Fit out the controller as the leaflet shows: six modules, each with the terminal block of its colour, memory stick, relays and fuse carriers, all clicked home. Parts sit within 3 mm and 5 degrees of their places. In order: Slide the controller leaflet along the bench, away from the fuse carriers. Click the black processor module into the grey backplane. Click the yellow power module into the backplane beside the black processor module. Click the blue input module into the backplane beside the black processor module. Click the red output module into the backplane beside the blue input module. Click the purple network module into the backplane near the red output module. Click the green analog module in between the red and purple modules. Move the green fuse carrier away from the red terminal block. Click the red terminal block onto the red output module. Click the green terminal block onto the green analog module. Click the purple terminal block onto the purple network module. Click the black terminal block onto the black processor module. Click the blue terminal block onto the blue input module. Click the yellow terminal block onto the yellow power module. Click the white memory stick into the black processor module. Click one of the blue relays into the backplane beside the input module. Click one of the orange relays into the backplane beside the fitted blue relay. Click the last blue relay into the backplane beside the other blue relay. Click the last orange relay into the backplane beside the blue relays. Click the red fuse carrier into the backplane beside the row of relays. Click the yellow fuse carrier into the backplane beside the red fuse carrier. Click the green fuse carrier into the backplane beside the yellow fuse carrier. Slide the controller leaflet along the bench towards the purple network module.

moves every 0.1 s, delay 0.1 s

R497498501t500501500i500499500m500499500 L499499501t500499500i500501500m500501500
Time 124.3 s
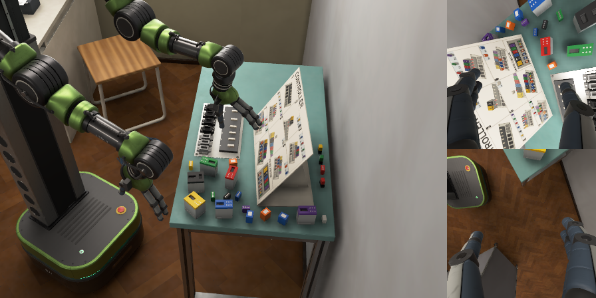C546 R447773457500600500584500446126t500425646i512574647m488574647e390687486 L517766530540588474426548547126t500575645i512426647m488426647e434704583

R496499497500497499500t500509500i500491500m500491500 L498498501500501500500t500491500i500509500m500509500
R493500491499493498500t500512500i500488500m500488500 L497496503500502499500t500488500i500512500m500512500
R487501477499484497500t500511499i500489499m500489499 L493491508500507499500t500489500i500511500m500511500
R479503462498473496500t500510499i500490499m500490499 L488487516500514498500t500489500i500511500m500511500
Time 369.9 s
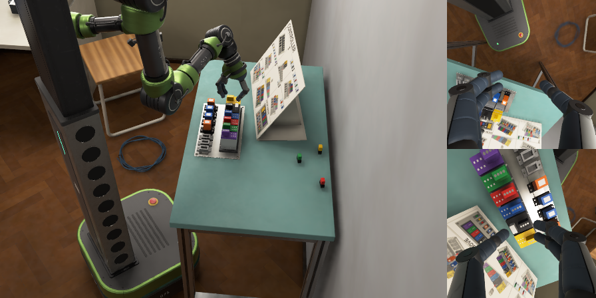C546 R515788589492600500412493546040t500471645i512528647m488528647e458732525 L441776620506600495485505599061t500539646i512461647m488461647e355724614

R561500439506533496500
R561503438505532495500
R559505440505531494500
R558507441504530494500
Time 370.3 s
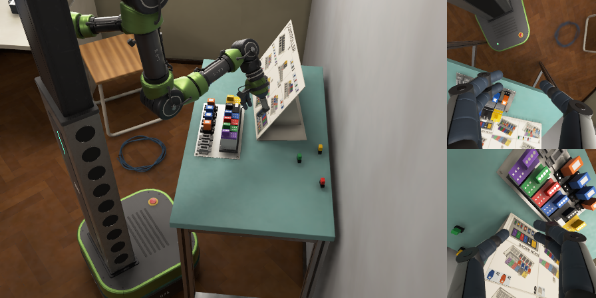C546 R535788569497600509434492575040t500471645i512528647m488528647e459732522 L441776620506600495485505599061t500539646i512461647m488461647e355724614

R555509444504530494500
R554510445503529494500
R554512445503529494500
R557513443502530493500
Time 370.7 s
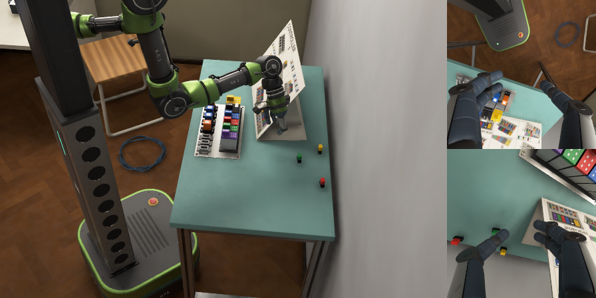C546 R553791551507599513461490592040t500471645i512528647m488528647e464732522 L441776620506600495485505599061t500539646i512461647m488461647e355724614

R559516442502531492500
R559518441501532492500
R559520441500532492500
R557522443500531493500
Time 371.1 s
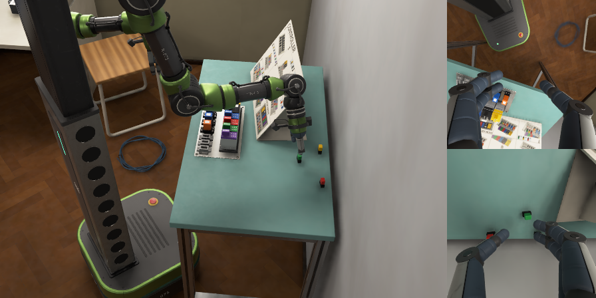C546 R572796532518598512494489599040t500471645i512528647m488528647e476730523 L441776620505600495485505599061t500539646i512461647m488461647e355724614

R552523449500528493500
R544523457499524494500
R529519470499516495500
R516513483499509497500
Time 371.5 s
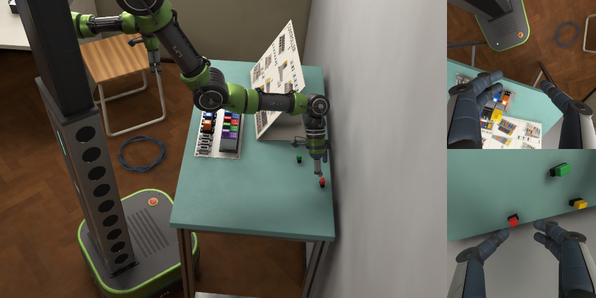C546 R589804516527596505524489596040t500471645i512528647m488528647e494723522 L441776620505600495485505599061t500539646i512461647m488461647e355724614

R506507493
R502502498
hold
R499500500
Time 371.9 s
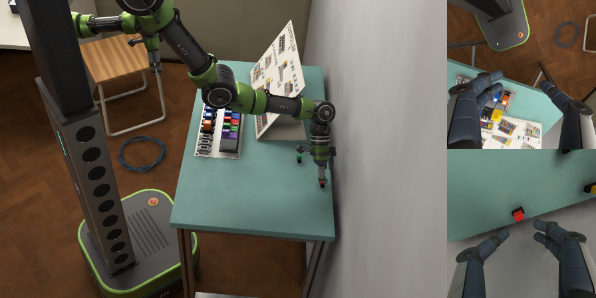C546 R592807513529596503529489595040t500471645i512528647m488528647e500720521 L441776620505600495485505599061t500539646i512461647m488461647e355724615

hold
hold
hold
R499499500500501500500
hold
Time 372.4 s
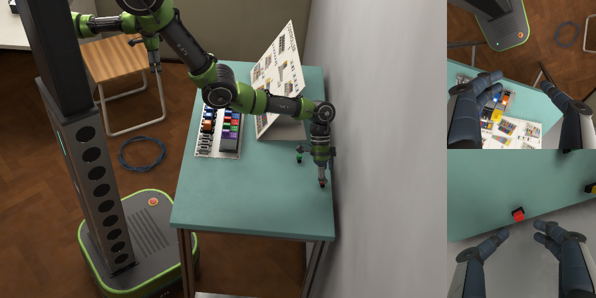C546 R592807513529596502528489595040t500471645i512528647m488528647e501720521 L441776620505600495485505599061t500539646i512461647m488461647e355724614

hold
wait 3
R499498500
hold
hold
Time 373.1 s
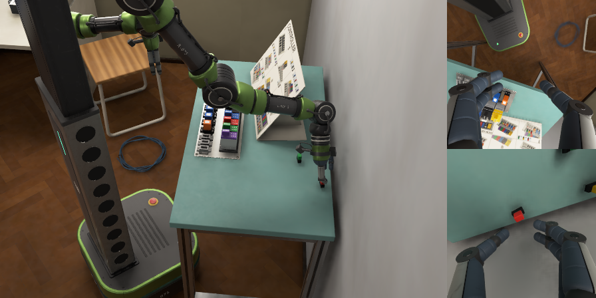C546 R592807513529596502529489595040t500471645i512528647m488528647e501720521 L441776620505600495485505599061t500539646i512461647m488461647e355724614

hold
R499506500t500503500i500496500m500496500
R499512500t500504500i500495500m500495500
R499520500i500495500m500495500
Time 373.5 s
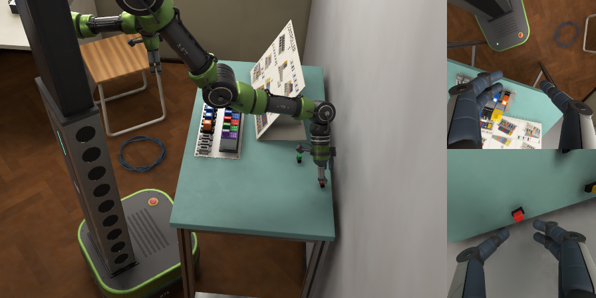C546 R592808513529596502529489595037t500472645i512526647m488526647e501720521 L441776620505600495485505599061t500539646i512461647m488461647e355724614

R499522500t500504500i500496500m500496500
R498520500t500500501i500499500m500499500
R499514500t500507499i500495499m500494499
R498508500t500502500i500499500m500499500
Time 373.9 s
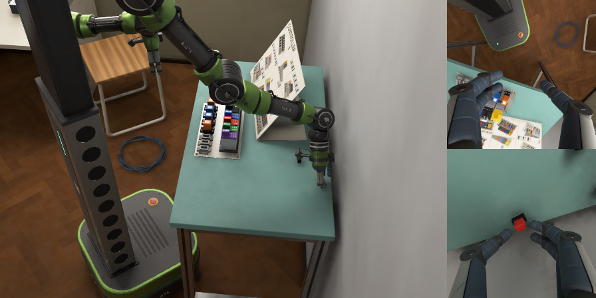C546 R592815513529596502529489595030t500475645i512522646m488522647e506717522 L441776620505600495485505599061t500539646i512461647m488461647e355724614

Rt500506498i500495499m500495499
Rt500499501i500501501m500501501
hold
Rt500498501m500502500
Ri500501500
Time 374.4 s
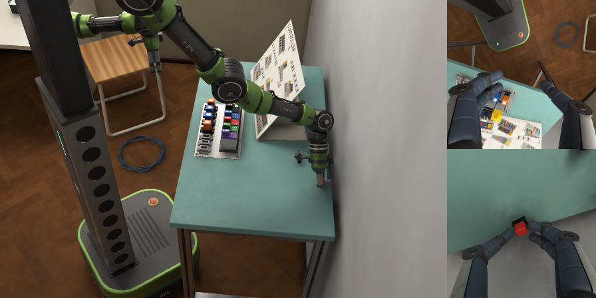C546 R592816513529596502529489595025t500478646i512520647m488520647e507716522 L441776620505600495485505599061t500539646i512461647m488461647e355724615

Rt500517498i500485496m500501500
Rt500517497i500484495
Rt500517496i500485495
Rt500519494i500483493
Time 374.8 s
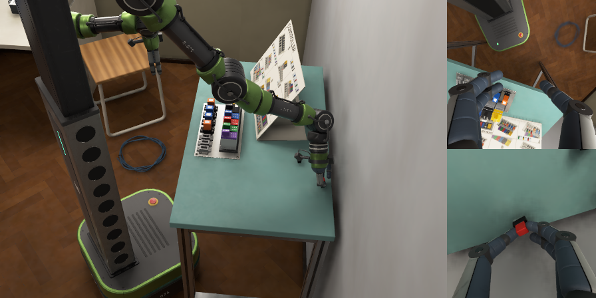C546 R592816513529596502529489595014t500487645i512515646m488521647e507716522 L441776620505600495485505599061t500539646i512461647m488461647e355724615

Rt500519493i500482492
Rt500517494
Rt500515494i500479491
Rt500514494
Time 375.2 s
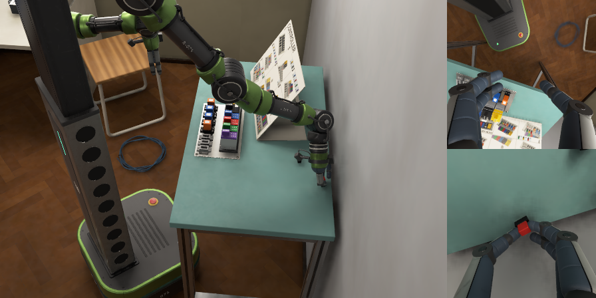C546 R592816513529596502529489595011t500491646i512518646m488521647e507716522 L441776620505600495485505599061t500539646i512461647m488461647e355724615

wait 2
R499496500
R499492500
R496483501500502499500
R491475504500504499500
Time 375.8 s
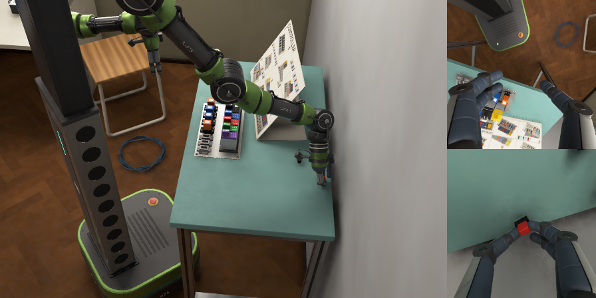C546 R592815513529596502529489595011t500491646i512518646m488521647e507716522 L441776620505600495485505599061t500539646i512461647m488461647e355724615

R479464510500509499500
R466457518501515499500
R450454526502520497500
R439455531504524495500
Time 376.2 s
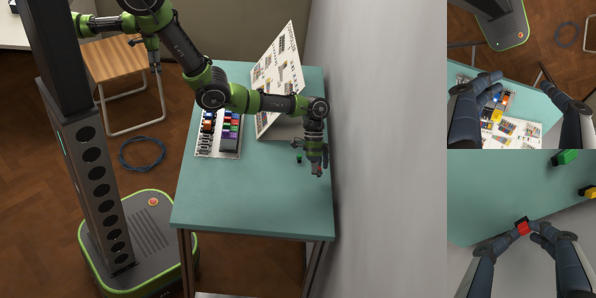C546 R586804516531595499540488591011t500491646i512518646m488521647e495723522 L441776620505600496485505599061t500539646i512461647m488461647e355724615

R431459535506527492500
R427464537508528490500
R424469538511529487500
R423474538514530486500
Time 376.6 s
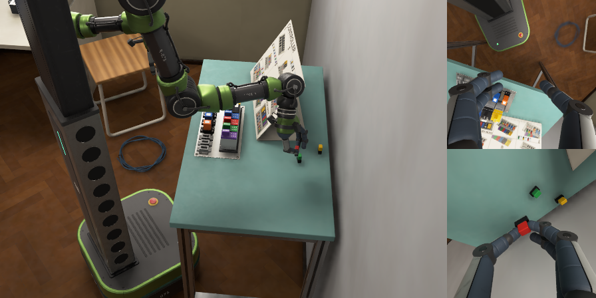C546 R564790528539592495563478575011t500491646i512518646m488521647e473730522 L441776620505600495485505599061t500539646i512461647m488461647e355724614

R423478537519533486500
R423482537522536488500
R426486536524540494500
R428490536524542500500
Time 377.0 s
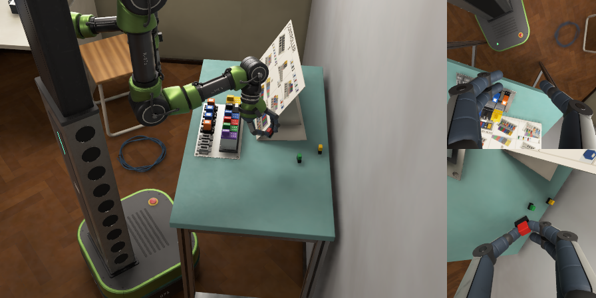C546 R540783541552585495579454541011t500491646i512518646m488521647e450732515 L441776620505600495485505599061t500539646i512461647m488461647e355724614

R431495535522543508500
R432500536519542514500
R431506537512540520500
R429514538505538525500
